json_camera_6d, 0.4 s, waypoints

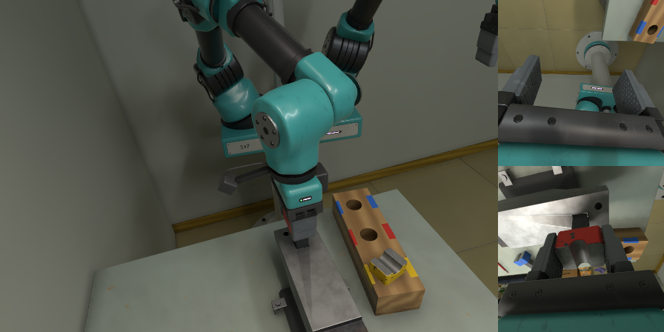R 80 86 551, 14 79 60, -22 -57 79, 50. L 433 -185 534, 14 78 60, -99 15 4, 94. Camera 1420, -14 -78 -60
{"right": {"position": [0.080, 0.086, 0.551], "rotation": [-0.966, 0.242, -0.091, -0.217, -0.569, 0.793], "gripper": 0.050}, "left": {"position": [0.433, -0.185, 0.534], "rotation": [0.064, 0.602, -0.796, -0.988, 0.153, 0.036], "gripper": 0.094}}

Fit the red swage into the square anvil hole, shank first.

{"right": {"position": [0.080, 0.093, 0.556], "rotation": [-0.966, 0.242, -0.090, -0.216, -0.568, 0.794], "gripper": 0.040}, "left": {"position": [0.433, -0.185, 0.534], "rotation": [0.064, 0.602, -0.796, -0.988, 0.153, 0.036], "gripper": 0.094}}
